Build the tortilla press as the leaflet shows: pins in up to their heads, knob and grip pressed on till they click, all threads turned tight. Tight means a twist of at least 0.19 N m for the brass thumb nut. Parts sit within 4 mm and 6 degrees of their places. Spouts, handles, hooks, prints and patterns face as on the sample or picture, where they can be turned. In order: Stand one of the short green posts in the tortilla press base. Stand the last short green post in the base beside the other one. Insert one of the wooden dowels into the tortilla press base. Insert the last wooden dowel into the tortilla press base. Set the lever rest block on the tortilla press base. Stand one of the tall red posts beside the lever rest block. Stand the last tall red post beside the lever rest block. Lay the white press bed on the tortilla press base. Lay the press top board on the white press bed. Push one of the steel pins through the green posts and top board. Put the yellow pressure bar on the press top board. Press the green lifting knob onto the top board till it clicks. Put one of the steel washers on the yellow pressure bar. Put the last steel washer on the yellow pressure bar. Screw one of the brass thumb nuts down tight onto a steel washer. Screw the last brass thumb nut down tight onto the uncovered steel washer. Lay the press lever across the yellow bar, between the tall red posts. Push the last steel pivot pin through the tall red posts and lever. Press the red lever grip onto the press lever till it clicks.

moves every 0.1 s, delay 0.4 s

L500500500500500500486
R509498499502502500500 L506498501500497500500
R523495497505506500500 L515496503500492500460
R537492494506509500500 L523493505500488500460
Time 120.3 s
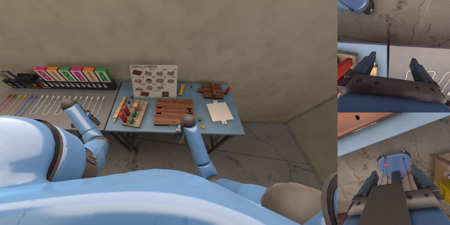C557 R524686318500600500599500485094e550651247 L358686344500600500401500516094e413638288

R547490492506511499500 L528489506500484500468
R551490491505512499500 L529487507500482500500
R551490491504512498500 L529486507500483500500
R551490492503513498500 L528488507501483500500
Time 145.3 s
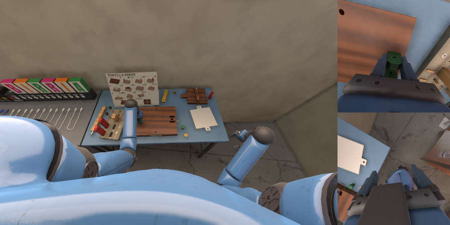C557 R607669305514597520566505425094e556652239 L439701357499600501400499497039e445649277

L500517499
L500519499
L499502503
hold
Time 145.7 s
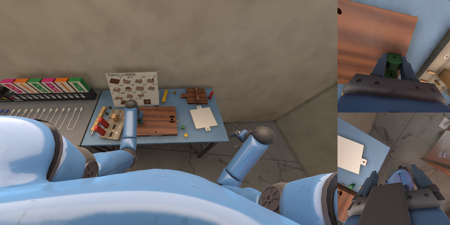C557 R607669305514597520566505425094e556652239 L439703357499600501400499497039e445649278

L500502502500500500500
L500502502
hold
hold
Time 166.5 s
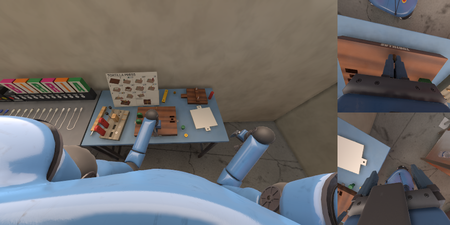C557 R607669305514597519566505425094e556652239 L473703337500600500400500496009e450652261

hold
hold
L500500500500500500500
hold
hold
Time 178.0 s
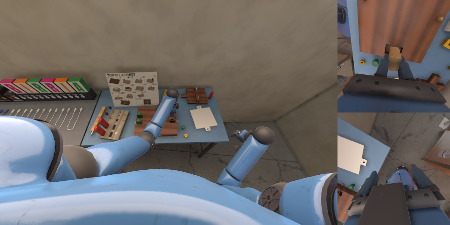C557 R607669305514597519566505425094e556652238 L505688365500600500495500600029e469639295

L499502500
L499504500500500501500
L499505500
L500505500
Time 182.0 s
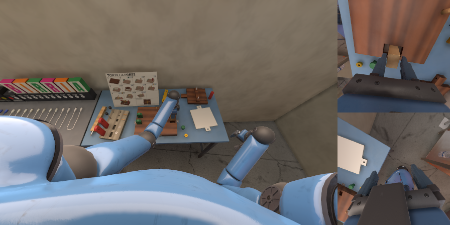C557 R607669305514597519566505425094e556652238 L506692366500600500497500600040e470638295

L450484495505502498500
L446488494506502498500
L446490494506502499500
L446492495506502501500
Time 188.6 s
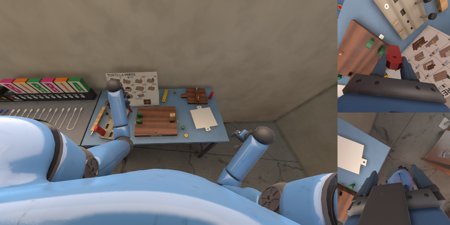C557 R607669305514597519566505425094e556652238 L426664372496598519445482581039e441644291

L551503506496482495500
L552503504495483496500
L552505501494483497500
L551507498494482498500
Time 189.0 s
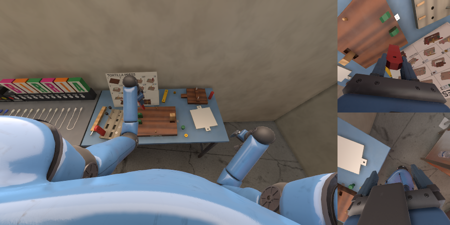C557 R607669305514597519566505425094e556652238 L449664378500599517424489564039e448641296

L550509496494482499500
L550511493494482500500
L548514489495482500500
L545517488497482500500
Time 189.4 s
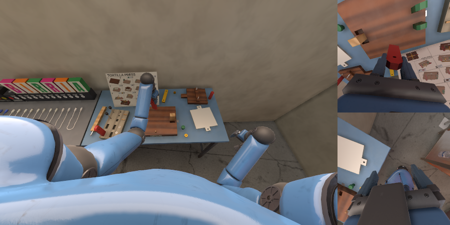C557 R607669305514597519566505425094e556652238 L473666379502600510409498541039e457638301

L534520489499485500500
L522520491500489500500
L510513495500494499500
L502503499500498499500
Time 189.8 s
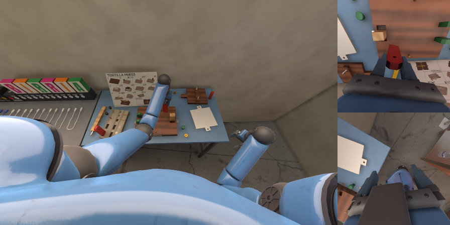C557 R607669305514597519566505425094e556652238 L495671376500600501401500515039e467634304

hold
hold
hold
hold
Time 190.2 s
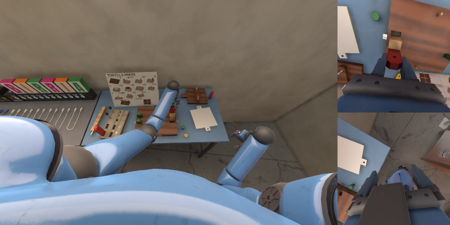C557 R607669305514597519566505425094e556652238 L506679373500600500400500497039e471634302

L500500498
L500502497
L500503496
L500503497
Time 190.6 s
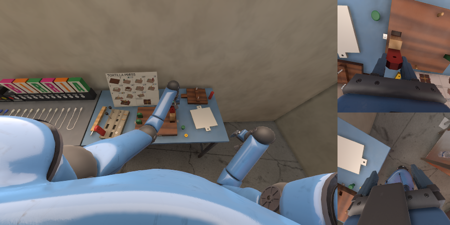C557 R607669305514597519566505425094e556652238 L506679373500600500400500497039e471634302

hold
L500501499
L500501499
L500502499
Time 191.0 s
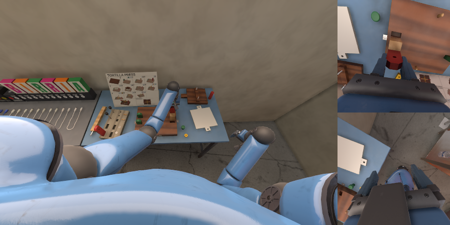C557 R607669305514597519566505425094e556652238 L506680372500600500400500497039e471635301

L500504499
L500505499
L500505499
L500507499
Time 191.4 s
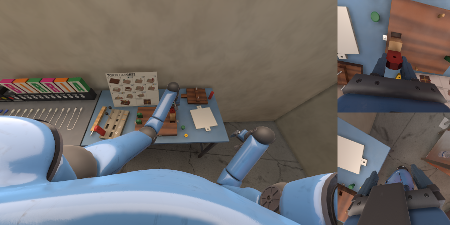C557 R607669305514597519566505425094e556652238 L506681372500600500400500497039e471635300

L500509499
L500512500
L500514500
L500517499
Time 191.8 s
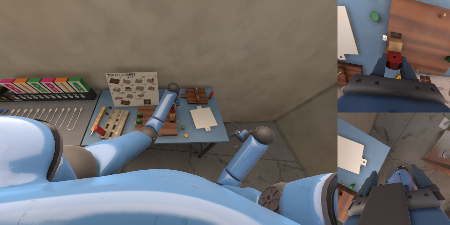C557 R607669305514597519566505425094e556652239 L506682372500600500400500497039e471635301

L500519499
L500522499499500501500
L501502503499500500500
hold
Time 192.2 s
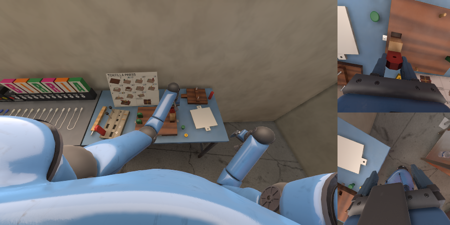C557 R607669305514597520566505425094e556652240 L506682373501600501400501497039e471635302

hold
hold
hold
hold
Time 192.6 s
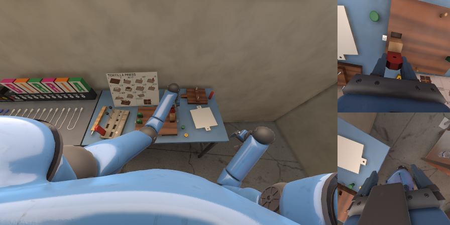C557 R607669305514597520566505425094e556652239 L506683373500600501400500497039e471635302

L501502502
L501505502
L500509501
L500512501
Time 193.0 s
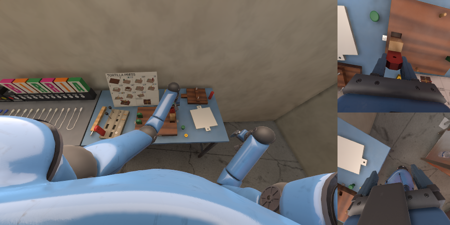C557 R607669305514597519566505425094e556652239 L506683372500600499400500497039e471634302

L500516501
L500517501
L500515501
hold
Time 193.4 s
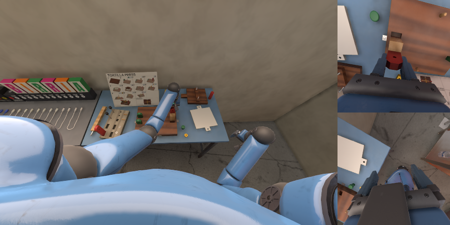C557 R607669305514597520566505425094e556652239 L506683373500600499400500497039e472634303

hold
L500510501
hold
hold
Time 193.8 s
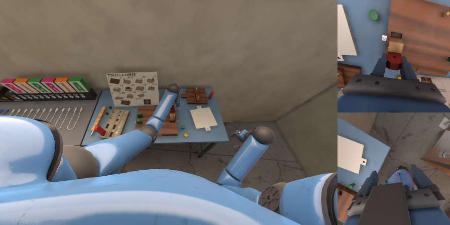C557 R607669305514597520566505425094e556652239 L506685373500600500400500497039e472634303

L500504501
L500500500
L500499500
R500500500
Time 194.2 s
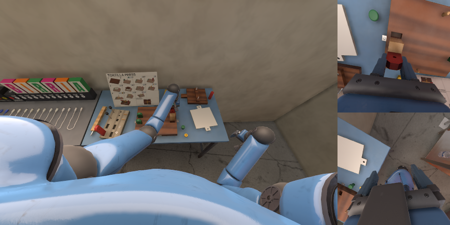C557 R607669305514597520566505425094e556652239 L506686373500600500400500497039e472634303

hold
hold
L500499501501500499510
L500499501501500500506
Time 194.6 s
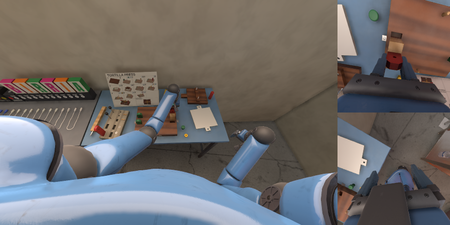C557 R607669304514597519566505425094e556652238 L506685372500600499400500497039e471635300

hold
hold
hold
hold
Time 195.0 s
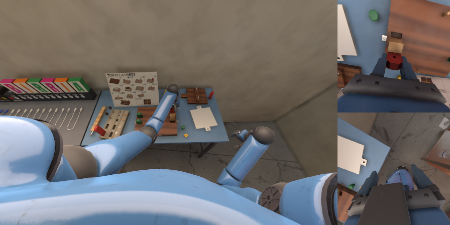C557 R607669305514597519566505425094e556652238 L506686372500600500400500497039e471635301

L500498499
L500491499
L500483499
L500479499
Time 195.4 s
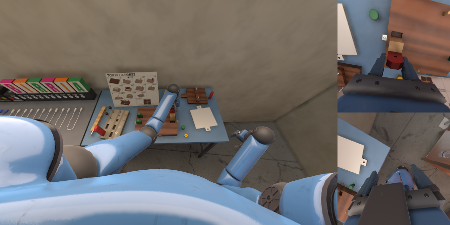C557 R607669305514597519566505425094e556652238 L506685372500600501400500497045e471635301

L500481499
L500489499
L500497499
hold
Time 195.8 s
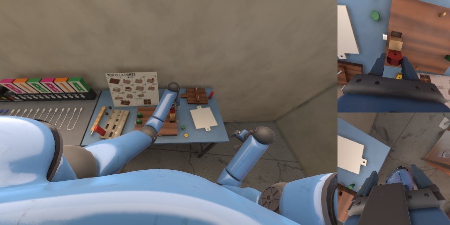C557 R607669305514597519566505425094e556652238 L506680372500600501400500497045e471635301

L500500500500500500460
L500500500500500500460
L500500500500500500460
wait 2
L500500499500500500470
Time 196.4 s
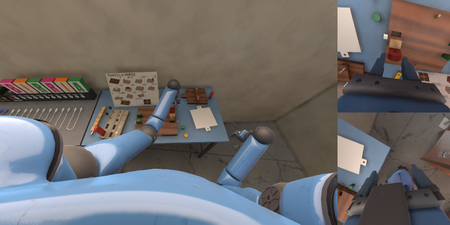C557 R607669305514597519566505425094e556652238 L506676372500600501400500497045e471634301

hold
hold
hold
hold
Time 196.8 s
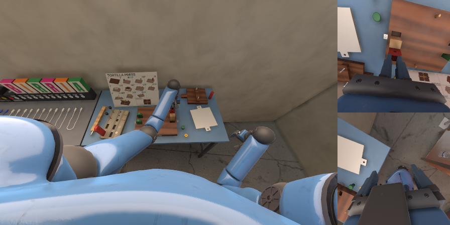C557 R607669305514597519566505425094e556652238 L506676372500600501400500497008e471634301

L500501500
L500503500
L500505500
L500505500
L499508500
L499510500
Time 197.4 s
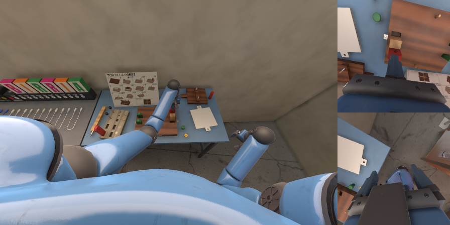C557 R607669305514597519566505425094e556652238 L506676372500600501400500497000e471634301

L499513500499500500500
L499515500
L499516500
L499516500
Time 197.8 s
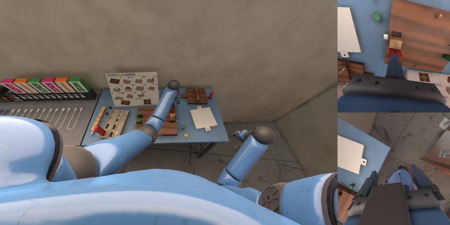C557 R607669305514597520566505425094e556652239 L506677373500600501400500497000e472634302

L499516500
L498516500
L498519500
L498521500
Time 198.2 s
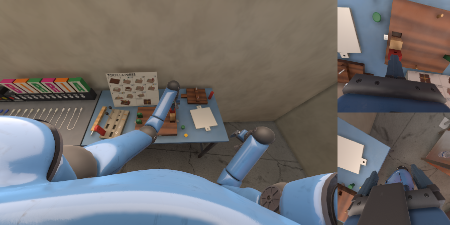C557 R607669305514597520566505425094e556652239 L506679373501600500400501497000e471634302

L500502504
hold
hold
hold
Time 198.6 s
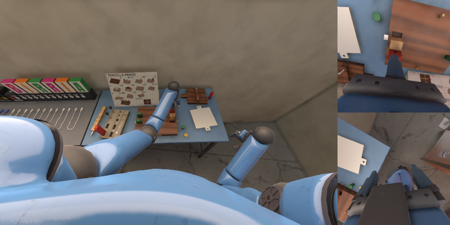C557 R607669305514597520566505425094e556652240 L507679374501600501400501497000e471634303

hold
hold
hold
L500497500
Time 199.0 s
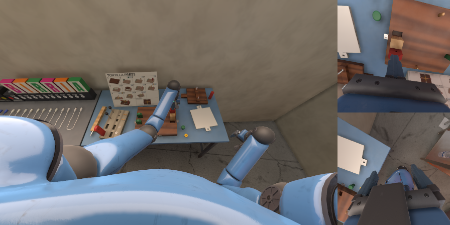C558 R607669304514597519566505425094e556652238 L507679372500600500400500497000e472633302

L497491500501499499540
L484482497505494498540
L468476491508488498540
L456479487509485499540
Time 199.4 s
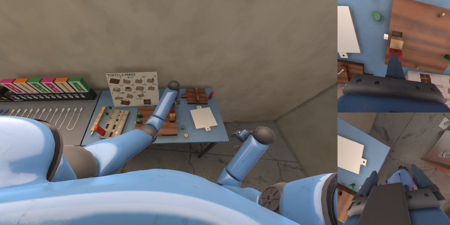C557 R607669305514597519566505425094e556652239 L507679373500600500400500497000e472634303

L450486486508484499538
L447492486507484499500
L446495486507484500500
L446496486507484500500
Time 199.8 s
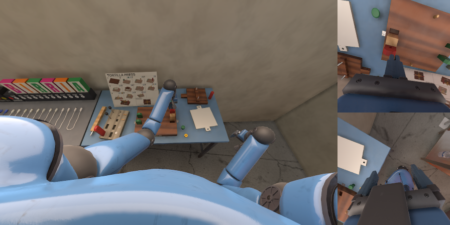C557 R607670304514597519566505425094e556652238 L499672371502600507401503488010e467638297

L446497486506483500500
L446498485504483501500
L446498484503484502500
L445499484502484502500
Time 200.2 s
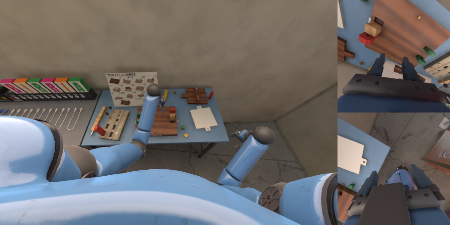C557 R607669305514597519566505425094e556652238 L477668365501598519407508465048e457646285

L445500484502484502500
L445501484501484502500
L446501483499484503500
L446501483499484503500
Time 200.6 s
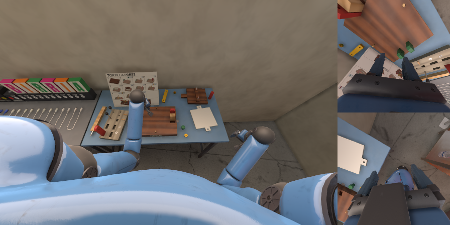C557 R607669305514597519566505425094e556652238 L453667358494596526418511443048e449650274

L446502483499484502500
L445503483498484501500
L445503483497484501500
L446504483497484501500
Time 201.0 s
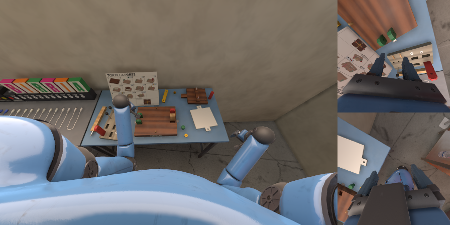C557 R607669305514597519566505425094e556652238 L428667351486596525434510425048e446651268

L446506484497484501500
L447509484497484500500
L449512485497484499500
L459516488497487499500
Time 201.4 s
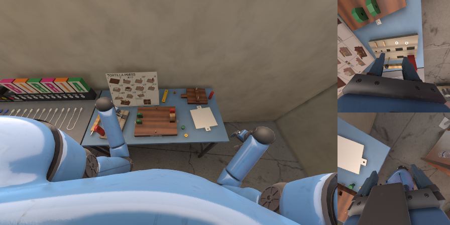C557 R607669305514597519566505425094e556652238 L404668343479596518454507411048e442651268

L471519492497490500500
L484512497499494500500
hold
L500499500
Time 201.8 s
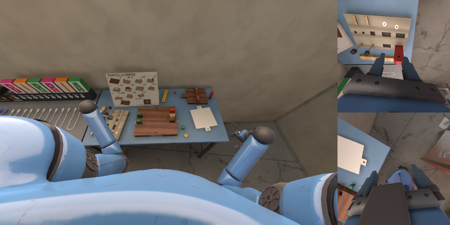C557 R607669305514597519566505425094e556652238 L381672336477597508477503403048e435649271

hold
L500501500
L497509500
L494517500
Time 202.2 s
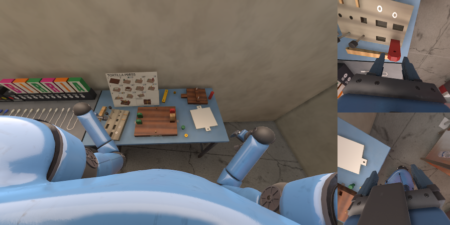C557 R607669305514597519566505425094e556652238 L373677334477597504487501401048e433649272

L494519500
L496518500
L497513500
L498508500
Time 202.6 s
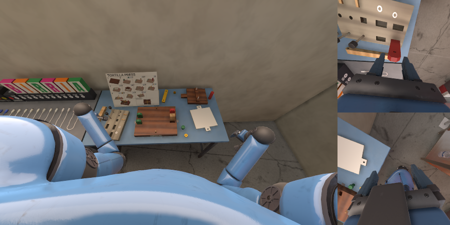C557 R607669305514597519566505425094e556652238 L373679334477597504487501401048e432649272

L499504500
hold
L500500500
L500500500499500501460
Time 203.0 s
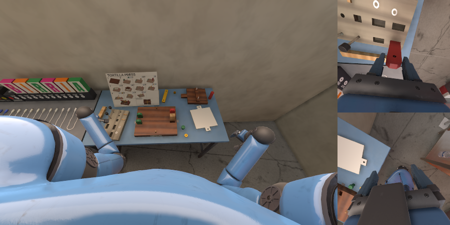C557 R607669305514597519566505425094e556652238 L371686334477597504487501401048e433649271

L500500500499500501460
L500499500500500500460
hold
hold
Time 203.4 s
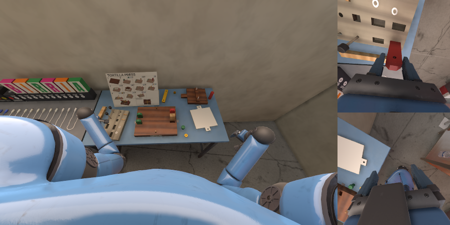C557 R607669305514597519566505425094e556652238 L370688334477597504487501401048e433649271

L500500500
hold
L500500500500500500490
L500500500500500500490
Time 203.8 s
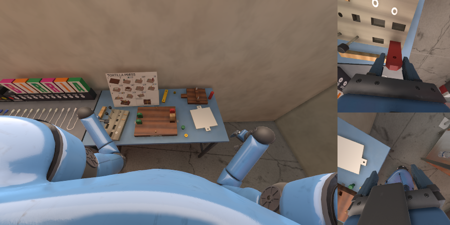C557 R607669305514597519566505425094e556652238 L370687334476597504487500401048e433649271

R500500500 L500500500500500500490
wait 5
L500483500
L503467500
L517468503500506500500
L534476506500512500500
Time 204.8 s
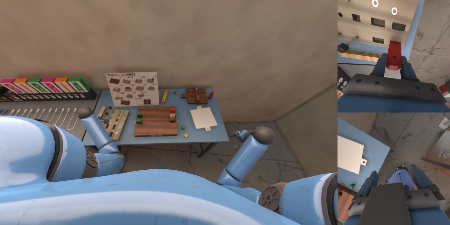C557 R607670305514597519566505425094e556652238 L370687334476597504487500401039e433649271

L546487507500514500500
L552497508500515500500
L554502508500516500500
L554503508500516499500
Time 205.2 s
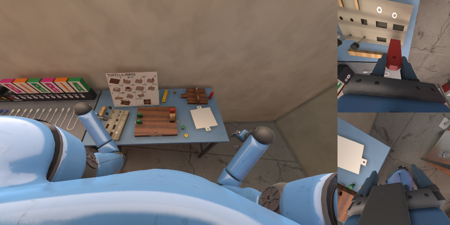C557 R607669305514597519566505425094e556652238 L376676335476597505481501402039e433649272

L554503507500515499500
L555503507500515499500
L555503507501516499500
L555503507501516500500
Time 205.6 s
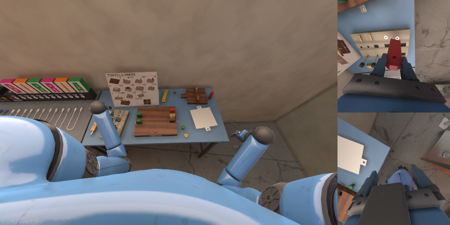C557 R607670305514597519566505425094e556652238 L398674338478597511458500409039e440651267

L555502508500516500500
L555501508500516499500
L555500508500516499500
L555500509500516499500
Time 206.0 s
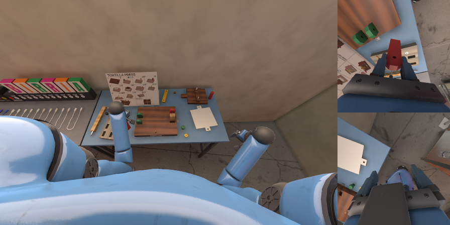C557 R607669305514597519566505425094e556652238 L423676341481597516438501422039e446652261

L555499510500516499500
L556498510500516499500
L556497510500516500500
L555496511501516500500
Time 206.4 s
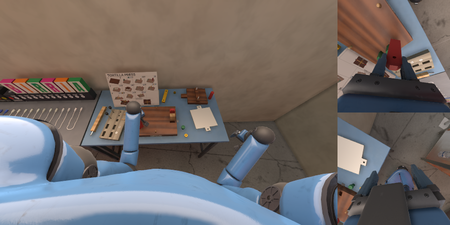C557 R607669305514597519566505425094e556652238 L447676345485597520421500439039e448652260

L555496512501516499500
L555497512500516499500
L555498514500517499500
L552500514500516499500
